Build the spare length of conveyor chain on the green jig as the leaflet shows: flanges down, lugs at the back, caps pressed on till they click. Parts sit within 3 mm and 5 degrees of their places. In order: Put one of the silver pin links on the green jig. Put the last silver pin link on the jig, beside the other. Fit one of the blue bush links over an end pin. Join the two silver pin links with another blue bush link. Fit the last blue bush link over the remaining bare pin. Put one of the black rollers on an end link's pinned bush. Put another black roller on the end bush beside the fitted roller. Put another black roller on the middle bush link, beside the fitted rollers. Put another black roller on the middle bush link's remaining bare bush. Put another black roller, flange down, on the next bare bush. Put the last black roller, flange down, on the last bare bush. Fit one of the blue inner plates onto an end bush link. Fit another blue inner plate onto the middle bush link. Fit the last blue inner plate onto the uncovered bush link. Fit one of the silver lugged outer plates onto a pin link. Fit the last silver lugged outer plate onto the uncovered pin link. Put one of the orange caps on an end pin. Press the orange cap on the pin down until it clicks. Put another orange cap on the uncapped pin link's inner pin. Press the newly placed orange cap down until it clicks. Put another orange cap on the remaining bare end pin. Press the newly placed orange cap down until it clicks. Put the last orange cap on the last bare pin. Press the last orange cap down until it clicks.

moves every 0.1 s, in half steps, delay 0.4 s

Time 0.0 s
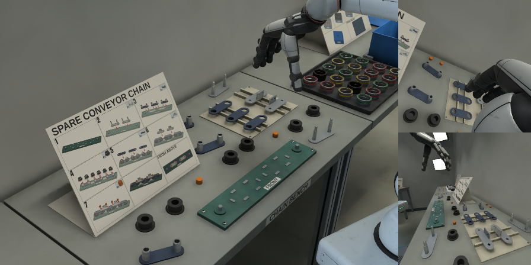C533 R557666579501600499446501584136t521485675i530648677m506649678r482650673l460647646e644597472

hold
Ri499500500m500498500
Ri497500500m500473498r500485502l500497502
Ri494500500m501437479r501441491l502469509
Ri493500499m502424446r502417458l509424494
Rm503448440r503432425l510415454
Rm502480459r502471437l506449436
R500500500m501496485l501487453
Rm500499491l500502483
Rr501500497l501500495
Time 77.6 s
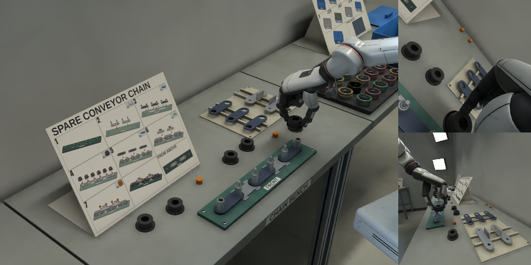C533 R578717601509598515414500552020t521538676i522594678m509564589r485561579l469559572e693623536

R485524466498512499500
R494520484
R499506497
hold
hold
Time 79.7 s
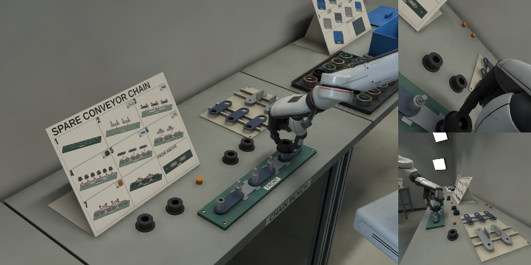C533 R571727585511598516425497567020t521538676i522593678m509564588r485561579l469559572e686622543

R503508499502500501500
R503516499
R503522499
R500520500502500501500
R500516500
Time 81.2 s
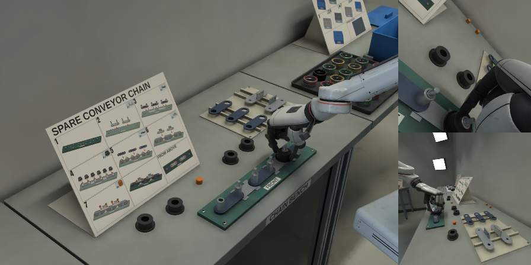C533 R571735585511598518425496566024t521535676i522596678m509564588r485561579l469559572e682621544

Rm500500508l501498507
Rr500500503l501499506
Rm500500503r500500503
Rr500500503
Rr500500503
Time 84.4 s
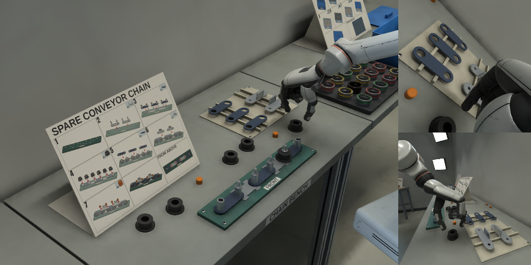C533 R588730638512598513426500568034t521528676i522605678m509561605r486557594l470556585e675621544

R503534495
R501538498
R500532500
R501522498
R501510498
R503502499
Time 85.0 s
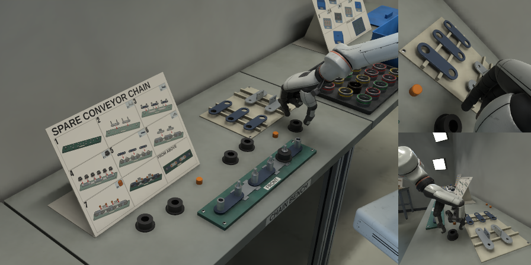C533 R588736637512598512426500568034t521528676i522605678m509561605r486557594l470556585e673621547

hold
Rt500503500i499497500
Rt500508500i499492500
Rt500512500i500488500
Rt500510500i500493500
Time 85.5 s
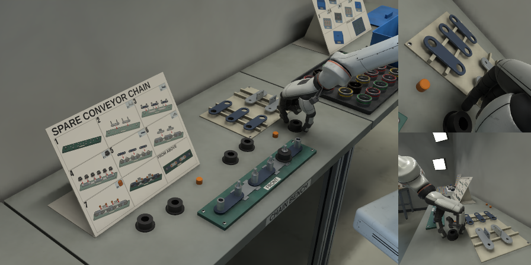C533 R588740637512598513426500568034t521528676i522605678m509561605r486557594l470556585e672621548

Rt501504499i501494498m499501500r500501499l500500499
Rt501512497i502486496m500500496r500500496l500500497
Rt502520494i503477493r500500496l501500496
Rt502522494m500500495r500500496l501501496
Rt502523494i503477494m500500495r500500496l501501496
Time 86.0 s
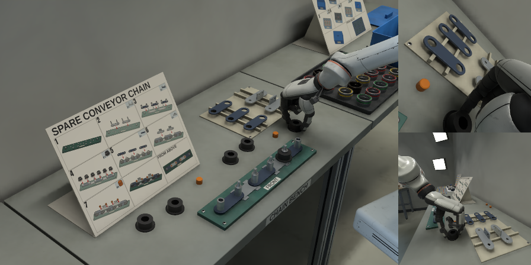C533 R588740637512598513426500568020t521537677i521596678m509561605r486557594l470556585e672621548

Rr500500496l501501496
Rm500500496r500501496
Rm500500496r500501496l500501497
hold
Rm500500496r500501496l500501497
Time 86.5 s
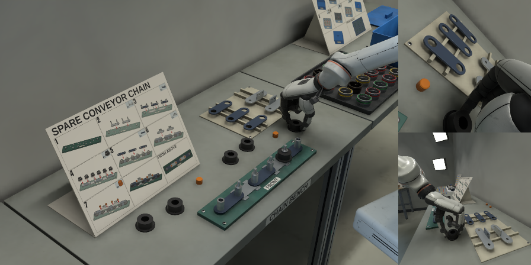C533 R588740637512598513426500568018t522538676i521594678m509562597r486557587l470557578e671621548

hold
Rm500501497r499502498l500501498
R502498501
Rm500502498r499502499l500501499
hold
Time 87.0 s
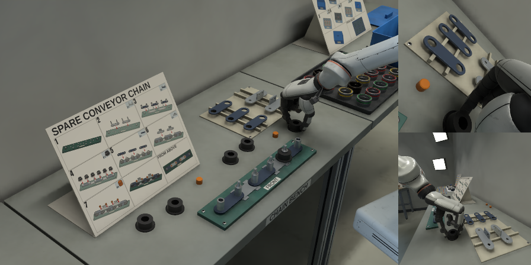C533 R588740637512598513426500568019t522538676i521594678m509562591r486558581l470558574e672621548

R503498499
hold
R503488499
R501468498
R498450484500504500500
R496442459500510500500
R494444438500512500500
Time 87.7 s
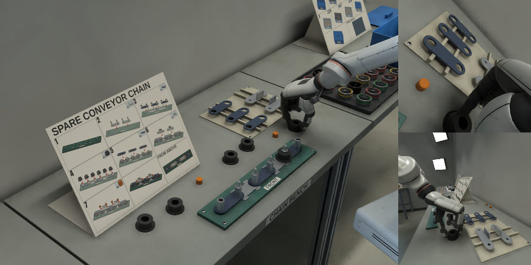C533 R589740637512598513426500568020t522538676i521594678m509564589r486560580l469560572e672621547

R491450424500514500500
R489458416498516499500
R490464411497516498500
R489474416497514498500
R490490418497514498500
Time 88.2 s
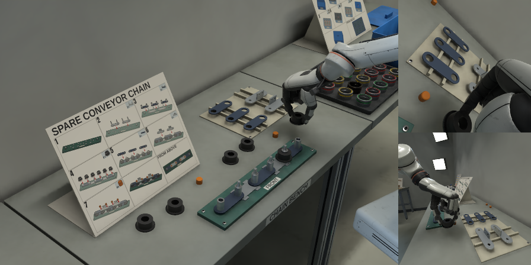C533 R587726625512598513432499574020t522538676i521594678m509564589r486560580l469560572e682621539

R490508436497512498500
R495526461497510498500
R500528483
R501514496
hold
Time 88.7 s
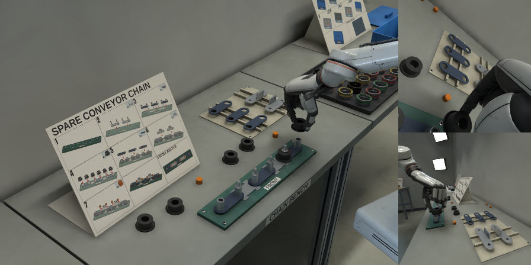C533 R584721603514598511443499582020t522538676i521594678m509564589r486560580l469560572e690622539

hold
R502502497503500502500
R502506497506500502500
R502508497504500501500
R503510499
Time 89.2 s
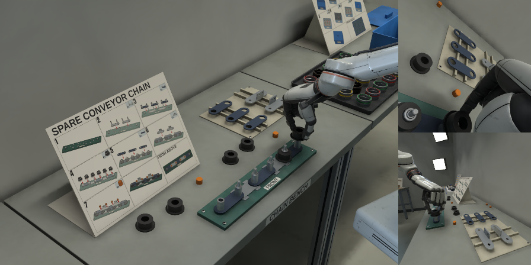C533 R583725601515598509445501584020t522538676i521594678m509564589r486560580l469560572e688622540

R502510501
R502508501
hold
hold
R500498500
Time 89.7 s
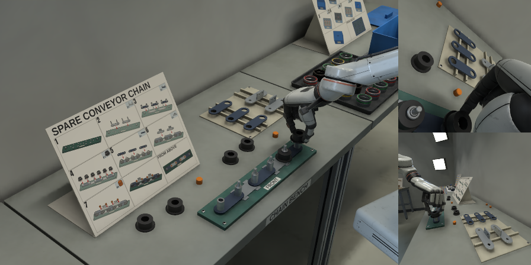C533 R584727600515598512445498584020t522538676i521594678m509564589r486560580l469560572e688622541

hold
hold
hold
R503506499
R503516499
R502522501
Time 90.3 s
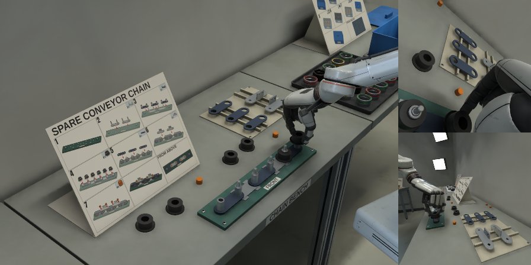C533 R583728600515598512445498584020t522538676i521594678m509564589r486560580l469560572e688622541

R502522501
R502516501
R503510499t501518495i503483495r500501499
R501504498t500506499i501494499
R500500500t500499500i500501500r500499500
Rr500499500
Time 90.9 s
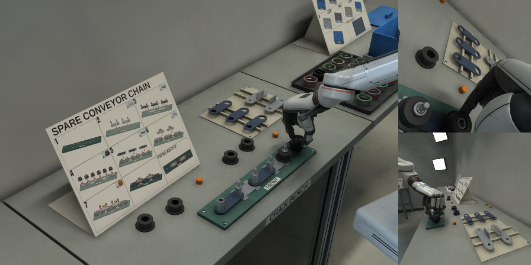C533 R584733600515598512445498584020t522538676i521594678m509564589r486560580l469560572e685621542

Rt501498500i500501500
Rt501498500i500502500
Rt501495500i500506500m500499503r500500502l500499502
Rt500494500i500507500m500499508r500499505
Rt500496500i500505500m500499508l501497507
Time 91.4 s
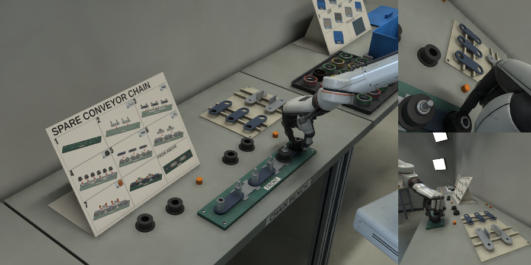C533 R583734600515598512445498584024t521535676i521596678m509564589r486560580l469560572e684621542

Rm499500509r500498509l501499504
Rm499499508l501498507
Rm500499507r500499506l501499506
Rm500500503r500500503l501498504
Rm500500502r500500502l500500502
Rl500500501
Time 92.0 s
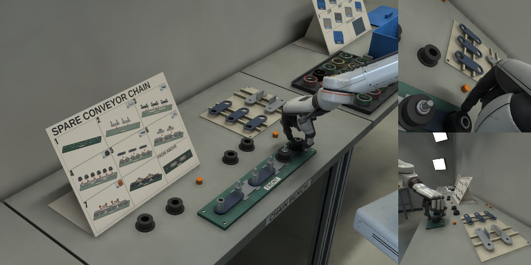C533 R584734600515598512445498584032t522530676i521603678m509563600r486557589l469557578e684621542

R502496501t500498500i500501500r500500501
R503478499
R497458501
R479446503500494500500
R457446507498488499500
R433464510498486499500
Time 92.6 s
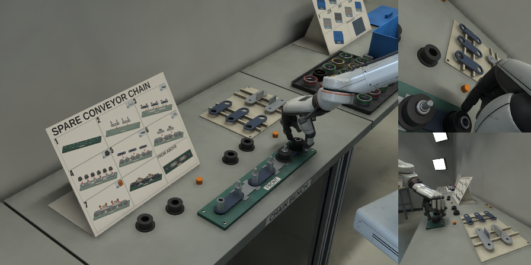C533 R584734600515598512445498584033t522529676i522604678m509561605r486557594l469555584e686622541

R416488514497484501500
R408504515497484501500
R410512516499484502500
R416520514499486502500
R426524510498488503500
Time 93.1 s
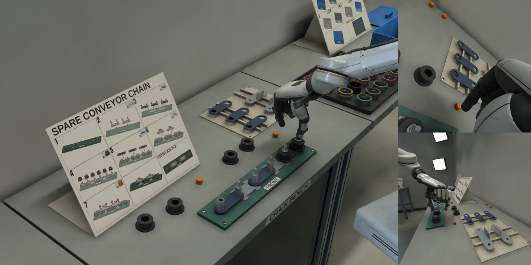C533 R572722602514598513438499579034t521528676i522605678m509562605r486557594l469555584e678621544

R444524508499490504500
R466522508499492504500
R485514504
R497504501501498503500
hold
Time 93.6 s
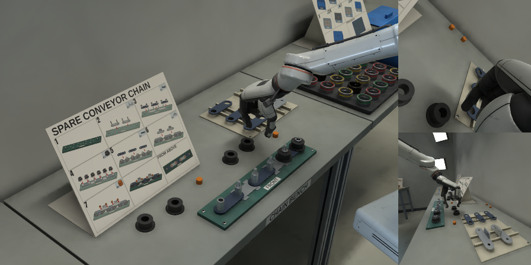C533 R548727605514598512428501570034t521528676i522605678m509562605r486557594l470555584e658623550

hold
R502510501
R501524503
R501534503
R502536501
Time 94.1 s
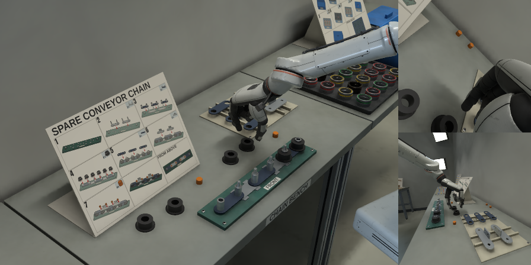C533 R545730606512598513426501567034t521528676i522605678m509562605r486557594l470555584e656623551

R504532501
R504524501
R503510499
hold
hold
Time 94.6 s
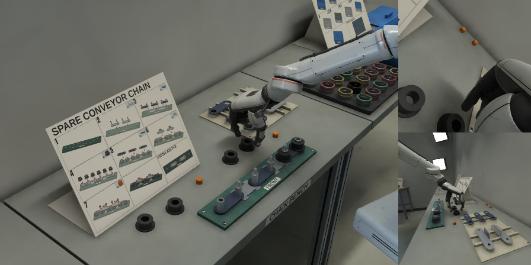C533 R545738606512598512426501567034t521528676i522605678m509562605r486557594l470555584e652624552

Rt500503500i500497500
Rt500508500i500491500
Rt500512500i500488500
Rt500511500i500494499
Rt500498500
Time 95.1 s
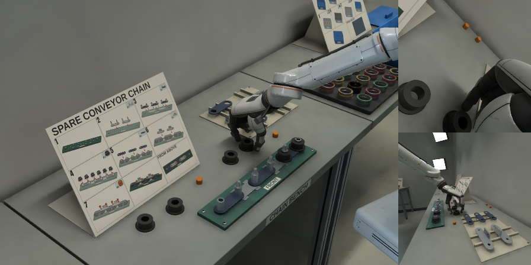C533 R545740606512598513426500567033t522528676i522604678m509562605r486557594l470555584e652624552

Rt501505499i501490498m500500498r500500498l501500499
Rt501515496i502480495m500499495r500500496l501501496
Rt502524493i503475493r500500496
Ri503477493m500500495r500500496l501501496
Rt502524493i504476493m500500495r500500496l501501497
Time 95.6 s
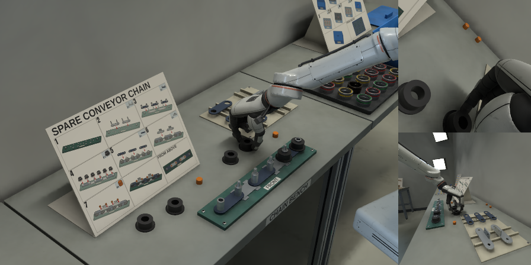C533 R545740606512598513426500567022t522536677i522596678m509562605r486557593l470555584e652624552

Rm500500496r500500496l501501497
Ri503476493m500500496r500501496l500501497
Rm500500496r500501496l500500497
R502494501m500500496r499501496l500501497
R503476499t501523494m500501496r499501497l500501497
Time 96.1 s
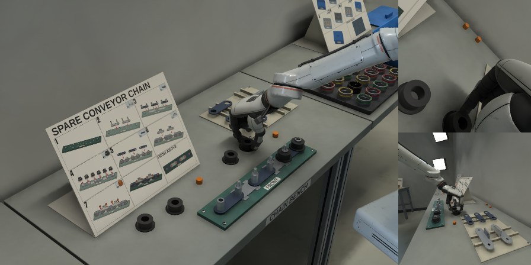C533 R545740606512598513426500567019t522537676i523594678m509561597r486557586l470557578e652624552

R504456493
R512440472m500502498r500502498l500501498
R521436447
R530438431
R534444421r499502499
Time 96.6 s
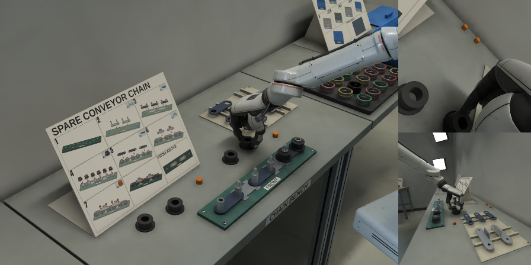C533 R545736606512598513426500567019t522537676i521594678m509562590r486558581l469559573e654624551

R534452417
R535456412
R534470417
R530486426497498498500
R521510447
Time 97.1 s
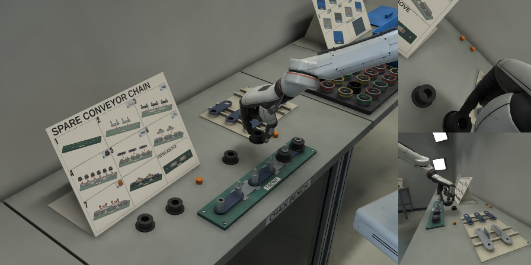C533 R552720587511598514426499567020t522537676i521594678m509563589r485561579l469559572e670621545

R513524470
R505522489
Rt500523494
hold
hold
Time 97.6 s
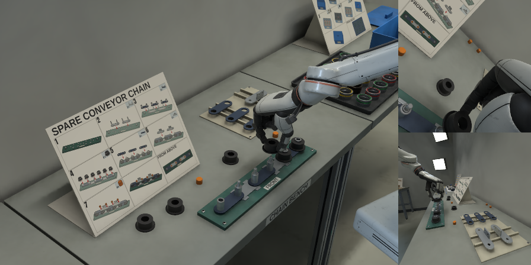C533 R558719570511598514426499567020t522537676i521594678m509563589r485561579l469559572e678621545

R503508499502500501500
R503518499505500503500
R503522499
R500518500
R502516501
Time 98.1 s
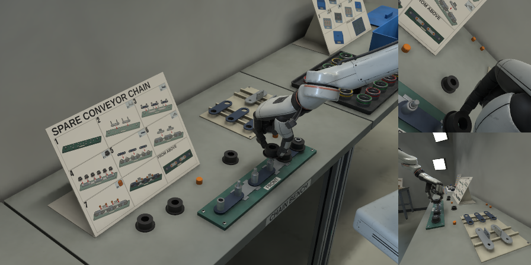C533 R558721570511598513426499567020t522537676i521594678m509563589r485561579l469559572e677621545

R502510501
R502508501
R502508501
hold
R503500499
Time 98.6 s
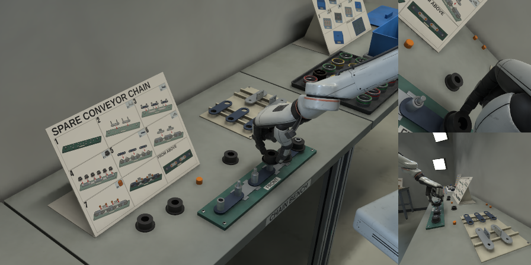C533 R558726570510598515426498567020t522537676i521594678m509563589r485561579l469559572e675621545

Rt499524494
hold
R502498501
R502506501
R502516501502500501500
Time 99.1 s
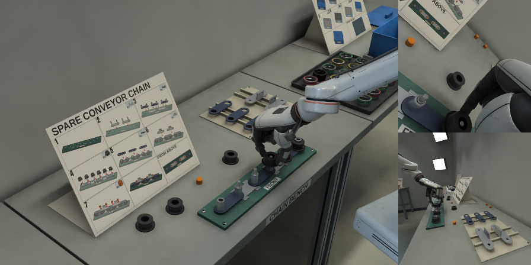C533 R558728570510598515426498567020t521537676i521594678m509563589r485561579l469559572e675621545

R502522501
R500520500
R502516501
R502512501t501518495i503481495
Rt500506499i501494499
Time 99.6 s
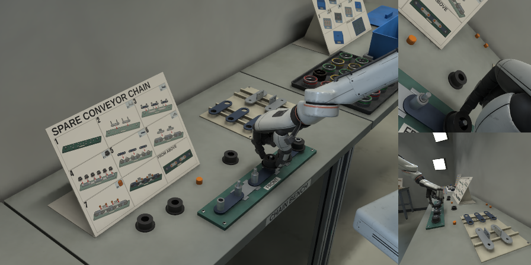C533 R558731570510598516426497567020t520538676i521594678m509563589r485561579l469559572e673621545

Rt500499500i500501500
Rt500499500i500501500
Rt500498500i500501500
Rt500498500i500502500
R503500499t500495500i500506500m500499502r500499502l500499502
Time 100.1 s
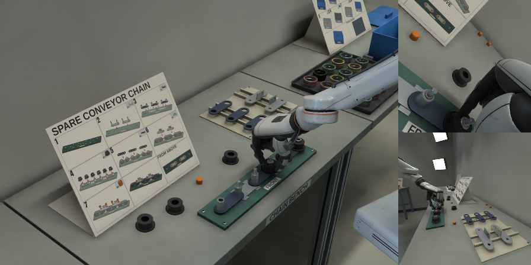C533 R558734570510598516426497567023t520536676i521596678m509563589r485561579l469559572e671621545

Rt501495500i500506500m500499508
Rm500499508r500497508l501497507
R502498501m500500509r500498505l501499504
Rm499500508r501496506l501498507
Rm500499505r501498505l501499506
Rm500500503
Rm500500502r500500503
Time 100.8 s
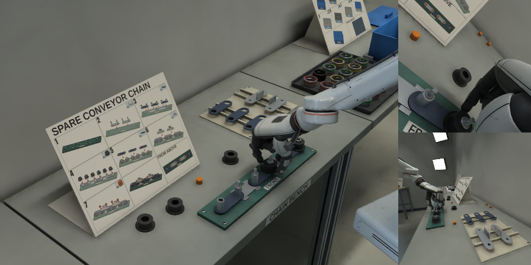C533 R558734570510598516426497567031t521530676i521603678m509562597r486558585l469557577e671621545

Rr499501502l500500501
R502496501t501498500i500502499r499501502
R502478501
R502456501i500501500
R496434507498494499500
